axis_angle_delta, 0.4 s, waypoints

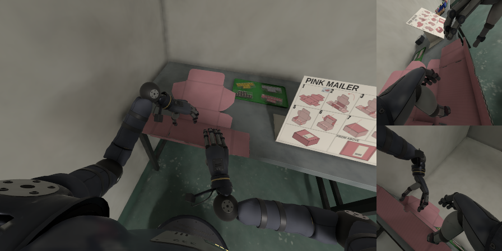R 431 34 108, 82 29 -49, 43 24 87, 82, tips 15 -1 124, 21 96 126, 4 97 125, -12 97 122, -28 99 105. L 533 158 78, 11 -5 -99, -42 90 -9, 73, tips 15 -3 124, 21 -91 125, 4 -91 125, -13 -91 121, -28 -92 108. Base. Head 16 51. Camera 123 22 585, 60 18 -78, 28 -96 0

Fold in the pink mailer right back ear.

right position: 2.1 -5.5 0.9; rotation: 0.24 0.97 -0.08 17.7; gripper: 7.8; thumb: 0.0 0.5 0.0; index: 0.0 -0.2 0.0; middle: 0.0 -0.2 0.0; ring: 0.0 -0.2 0.0; little: 0.0 -0.3 0.2
left position: -2.2 -0.6 1.9; rotation: -0.23 0.01 0.97 17.7; gripper: 8.3; thumb: 0.0 0.5 0.0; index: 0.0 -0.5 0.0; middle: 0.1 -0.6 0.0; ring: 0.0 -0.5 0.0; little: 0.0 -0.5 -0.3
head: -0.1 0.0
